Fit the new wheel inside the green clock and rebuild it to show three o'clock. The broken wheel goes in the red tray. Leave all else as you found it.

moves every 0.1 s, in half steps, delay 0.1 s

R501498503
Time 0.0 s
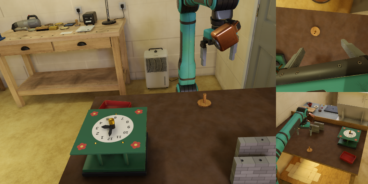C530 R571589449500600500597500524110

B501497495
B502490484
R497498501 B503479468
B504469452
B505461439
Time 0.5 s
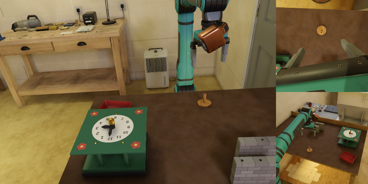C530 R552589446500600500599500516110

B506456431
B506453427
B506454427
B505457431
B504462440
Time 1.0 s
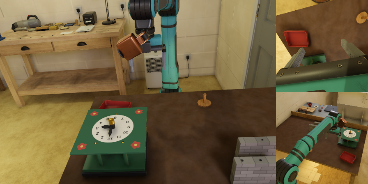C530 R492589447500600500600500491110

B504469452
B503479467
B502490484
hold
hold
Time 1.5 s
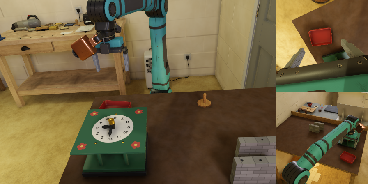C530 R468588452500600500598500481110

hold
hold
hold
hold
R500482475496478494500
R498464442489454488500
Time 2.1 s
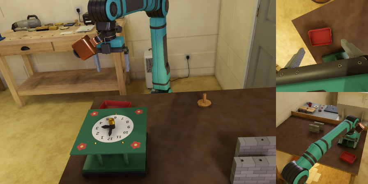C530 R469588452501600500599499483110

R495446408483430482500
R495438389478414478500
R494430380472408478500
R493426377465404478500
R493424375460404480500
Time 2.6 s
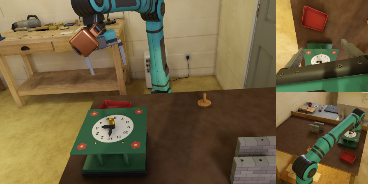C530 R467576430518598489591488541110

R494426378457406483500
R497434389460418487500
R496444410463434490500
R498462442475458494500
hold
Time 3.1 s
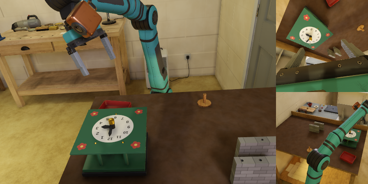C530 R466564408535591479554498584110

hold
R502494501498498499500
R502498501
R502498501
hold
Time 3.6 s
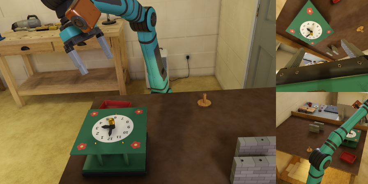C530 R466563407536591478551500586110

hold
hold
R505494504
hold
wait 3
R509524486489498513460
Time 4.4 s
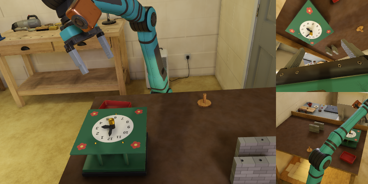C530 R466562407536591478551500586110

R516552470478496528460
R527582450468494546460
R532598441461494559460
R533608433461494567468
R532608435462494570500
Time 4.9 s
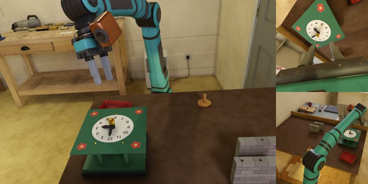C530 R471578397510591461544531584034

R523596449466494563500
R516578465475494551500
R508548484483496532500
R504524495
hold
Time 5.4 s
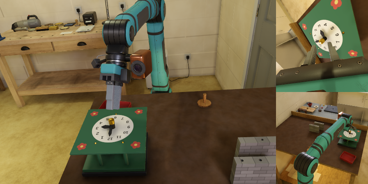C530 R474593390483583446527556578034

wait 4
R499498502
R497498501
hold
hold
hold
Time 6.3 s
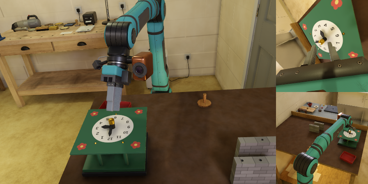C530 R473594390482582446526557578034

R501498503
hold
R500502500
R497516491
R492532478499500502500
R492538474
R493534477
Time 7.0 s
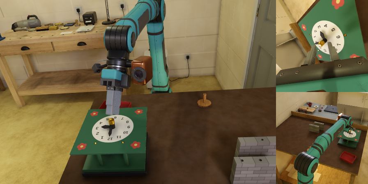C530 R472598387482582446526557578034

R496520488
hold
R500500500
R500496500500500500466
hold
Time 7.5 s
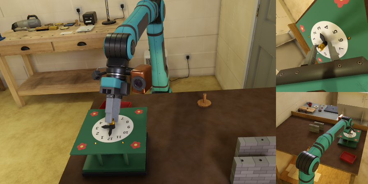C530 R472601385482582446526557578034

hold
R501498503
hold
hold
hold
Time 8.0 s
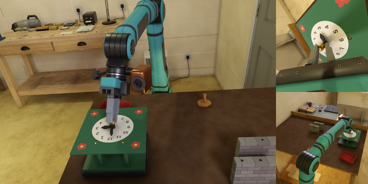C530 R472601385482582446526557578020

hold
R501494503
R501490503
R501486503
R501484503
R500480500
R499478497
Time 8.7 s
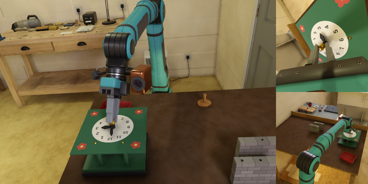C530 R472599385482582446526557578020

R498488493
R498492493
R497490491
R496488488
R496492488
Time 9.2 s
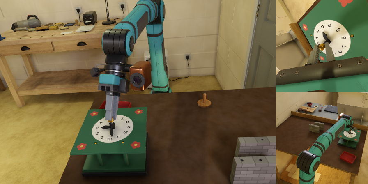C530 R471597384482582446526557578020

R496492492
hold
hold
R500498500
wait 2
R504480508502496501500
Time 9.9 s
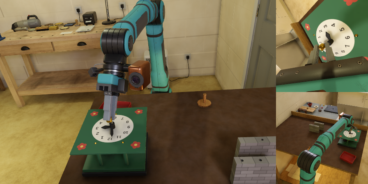C530 R471597382482582446526557578020

R510464520506494500500
R523462552510488501500
R535476584513484500500
R545496612516480501500
R552514627519476500500
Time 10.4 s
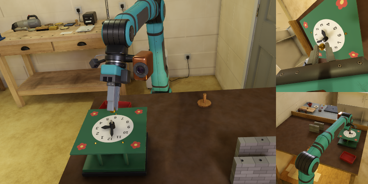C530 R475592393486585450519552583020

R554534630523472499500
R552554627524470498500
R547576617526468498500
R541596604524468498500
R535614584524468498500
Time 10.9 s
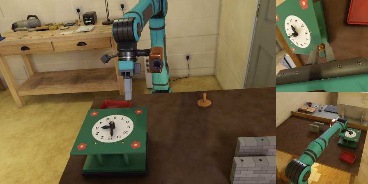C530 R485604418495592462500538593020

R526626566523468495500
R521630545521472494500
R513624530518474496500
R509598518511482497500
R503568509507488498500
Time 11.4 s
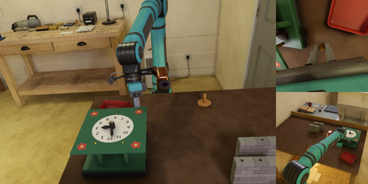C530 R490630427504597475482525595020

R501536504
R501514504503498499510
R501504503500500500507
R501498503
hold
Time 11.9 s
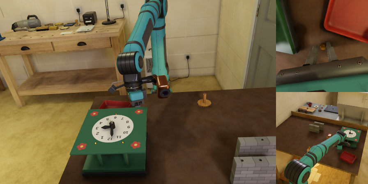C530 R490635428505597476480524595027

hold
hold
R500468500503510499500
R500436500504522495500
R497400497508544490500
R495380490511564487500
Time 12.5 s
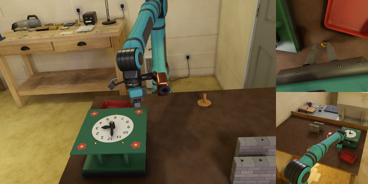C530 R489624427505597478495522597027

R489370477515582486500
R483370463517594487500
R476380446517600487500
R470392431516604489500
R464410412516604491500
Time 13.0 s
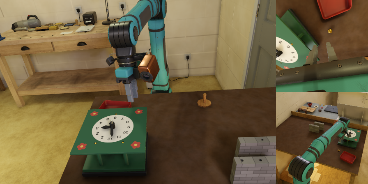C530 R486601419503599486553510584027

R458426399515604492500
R453446387515598494500
R451464382512594496500
R451486382511586497500
R455506390511580499500
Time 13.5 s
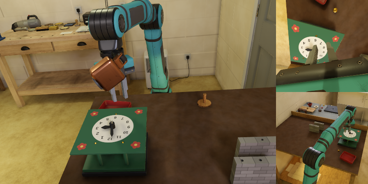C530 R476590397501600495595500530027

R466528419510568501500
R479544449508556503500
R491536478504536501500
R498520493
R501506498500506500500
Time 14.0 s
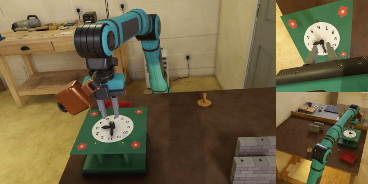C530 R472596386500600500600500494027

hold
hold
R499498502
R499508502
R499524502
R501536503
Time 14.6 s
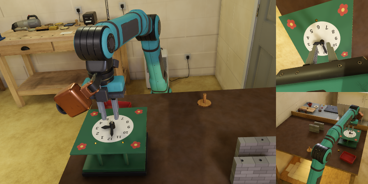C530 R472598385500600500600500493027

R501538503
R501528503
hold
hold
hold
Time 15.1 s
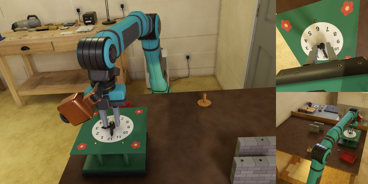C530 R472604385500600500600500493027

R501498503500500500473
hold
hold
hold
hold
hold
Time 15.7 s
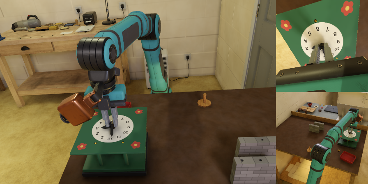C530 R472604385500600500600500493014

R501470503
R501444503
R507418504
R516412508500496500500
R545430517500494500500
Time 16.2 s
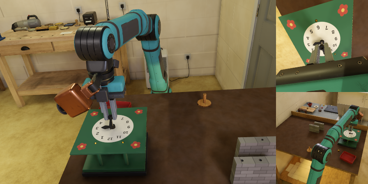C530 R472594386500600500600500494014

R573452527500490500500
R604476537500488500500
R621488543500488500500
R631498544500488500500
R632502546500488500500
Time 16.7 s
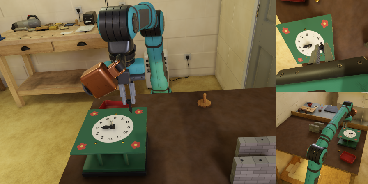C530 R492588392500600500600500501014

R630514546500486500500
R624528546500486500500
R611556539499484497500
R594580534499484497500
R570606525499484497500
